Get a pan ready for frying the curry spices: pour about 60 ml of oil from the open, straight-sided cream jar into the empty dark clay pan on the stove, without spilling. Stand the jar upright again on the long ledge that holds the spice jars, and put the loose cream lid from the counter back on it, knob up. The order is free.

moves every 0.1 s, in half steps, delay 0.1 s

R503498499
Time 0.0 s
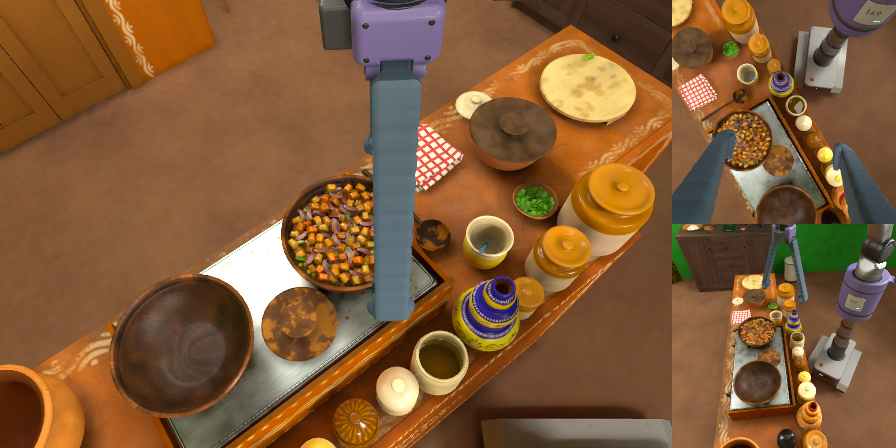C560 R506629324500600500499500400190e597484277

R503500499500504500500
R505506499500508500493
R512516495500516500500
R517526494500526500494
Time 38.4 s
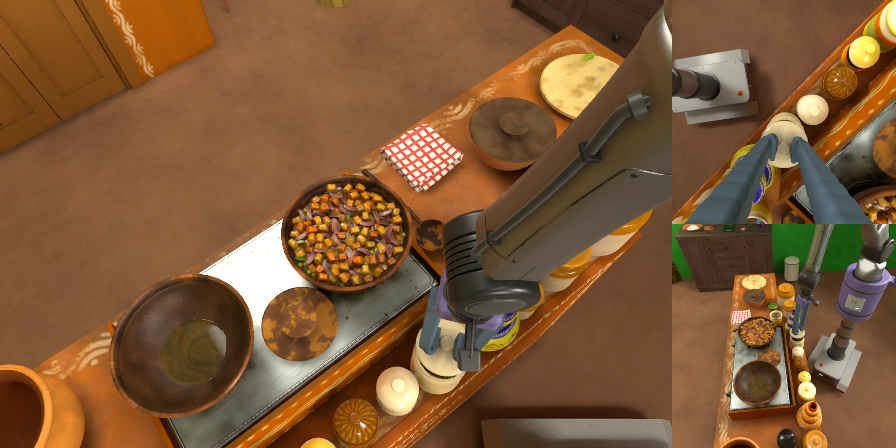C560 R534719312503599510404501528026e563509287

R501532498
R502520501
R502512501
R502510501
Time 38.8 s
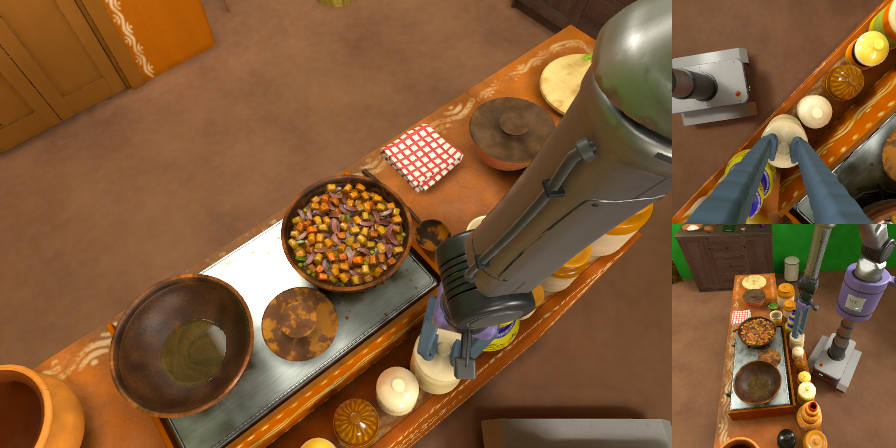C560 R533726311503600509404500528026e558516290

R503510499
R503512499
hold
hold
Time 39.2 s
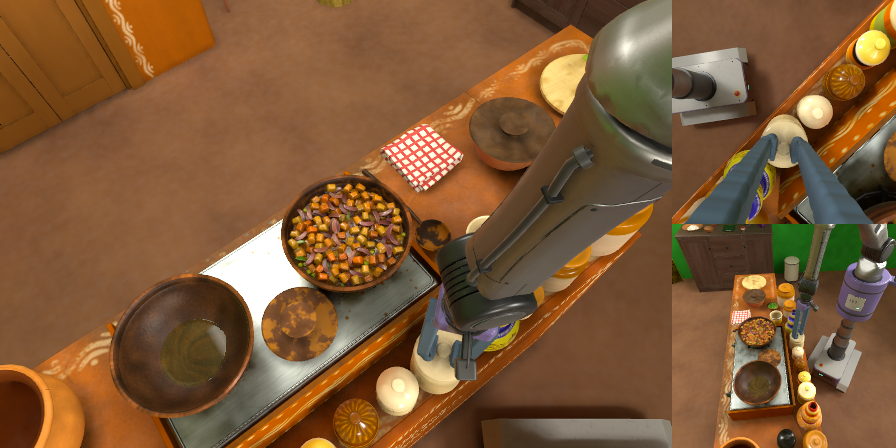C560 R533727311503600509404500528026e556517290

R502512501
hold
hold
hold
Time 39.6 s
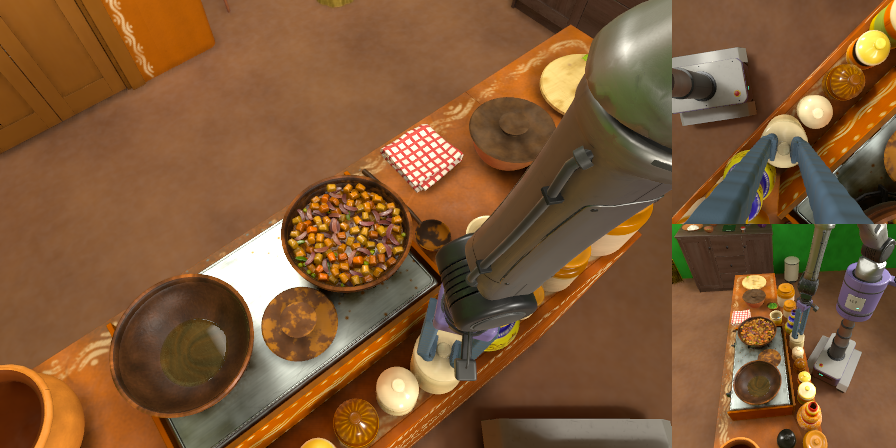C560 R533727311503600510404500528026e557517290

hold
hold
hold
hold
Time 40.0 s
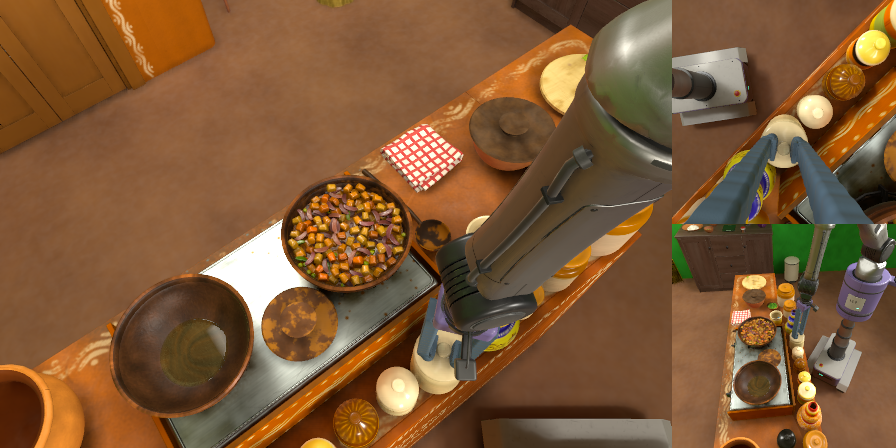C560 R533727311503600510404500528026e557517290

hold
hold
hold
hold
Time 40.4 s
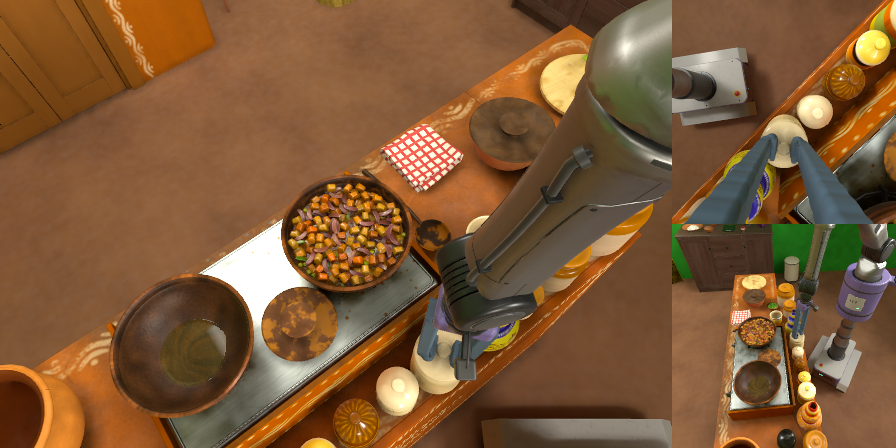C560 R533727311503600509404500528026e557517290

hold
R502504501500500500518
R503496499
R503490499
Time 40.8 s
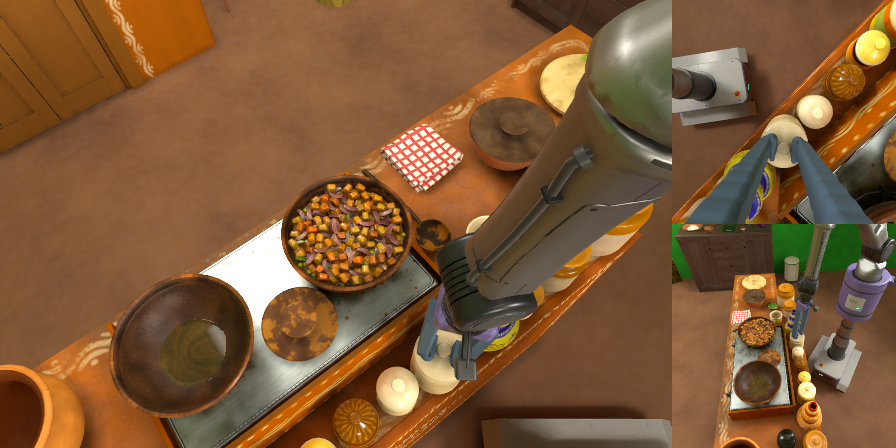C560 R534727311503600509404500528037e557517290

R502484501
hold
hold
hold
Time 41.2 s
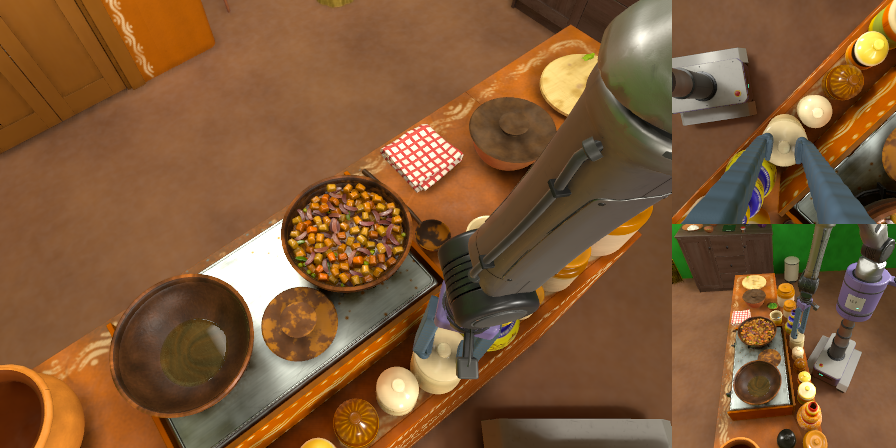C560 R534726312503600509404500528044e558516290

hold
R503486499
R501474498
R501452498
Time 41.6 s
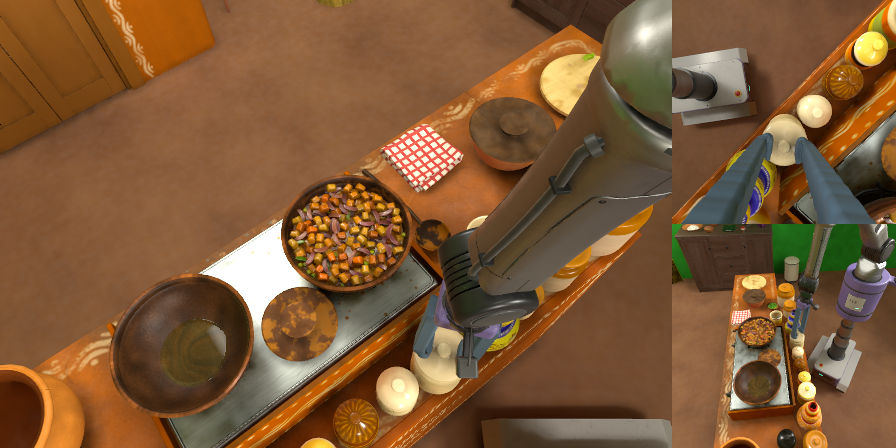C560 R534724312503600509404500528044e558515289

R499432497
R500410493
R498400487
R498406487
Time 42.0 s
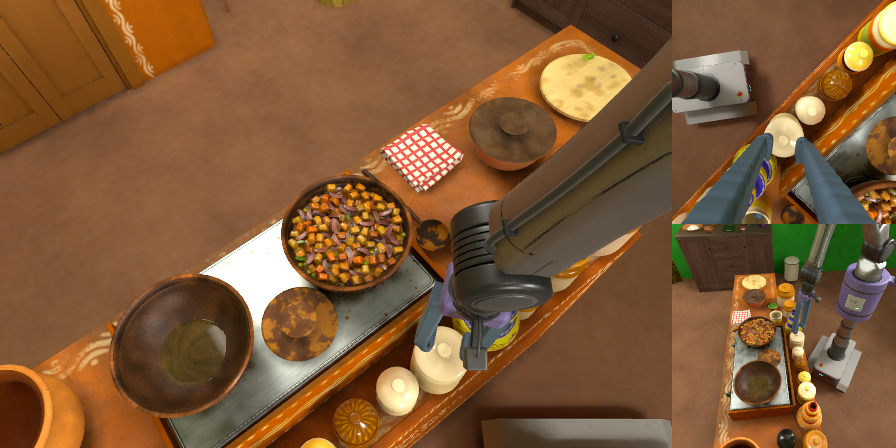C560 R533709311502599510404499528044e567505285

R497422489
R497446494
R498468496
R501486498
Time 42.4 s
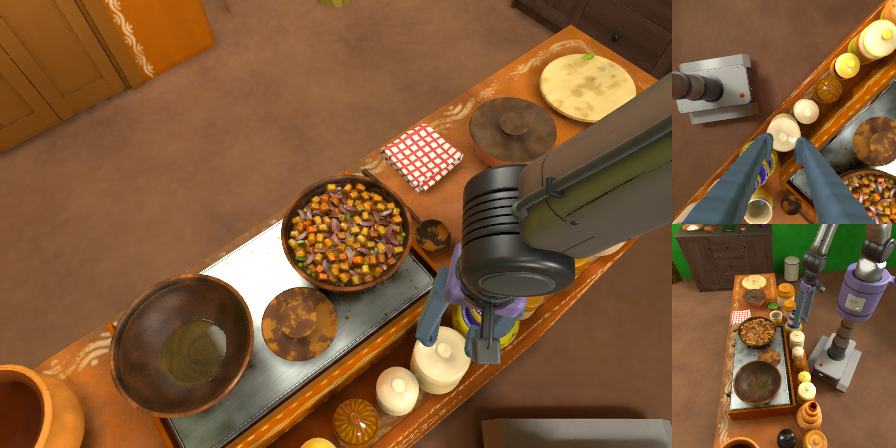C560 R532694309502599510404499528044e579494278

R502494501
hold
hold
hold
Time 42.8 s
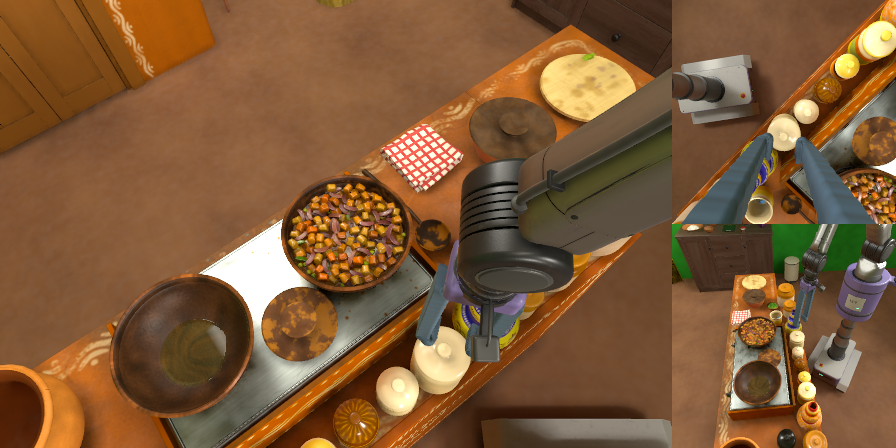C560 R532693309503599510404500528044e580494278

hold
hold
hold
hold
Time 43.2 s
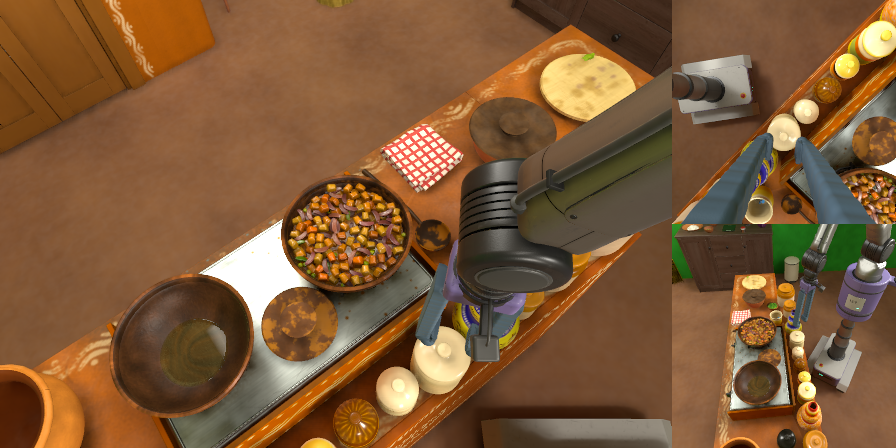C560 R532693309503599510404500528044e580494278

hold
hold
hold
hold
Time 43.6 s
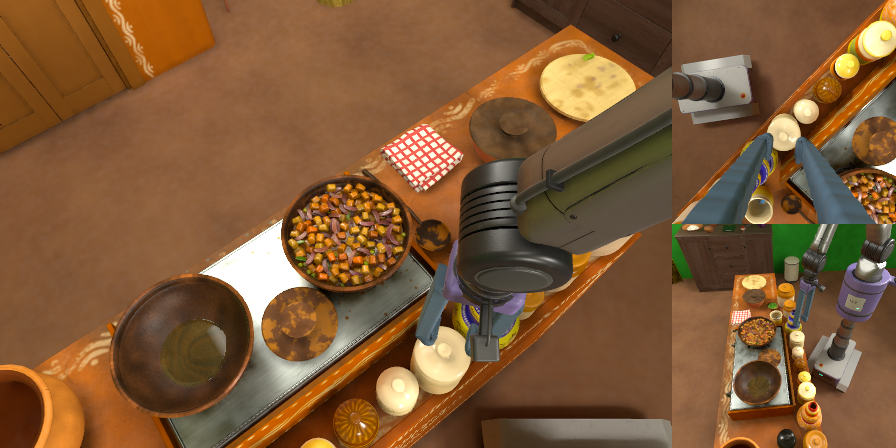C560 R532693309503599510404500528044e580494278

hold
hold
hold
hold
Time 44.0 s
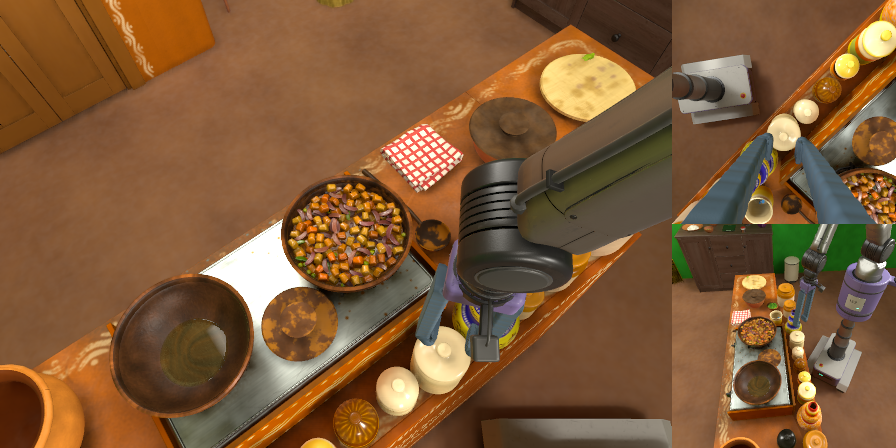C560 R532693309503599510404500528044e580494278

done
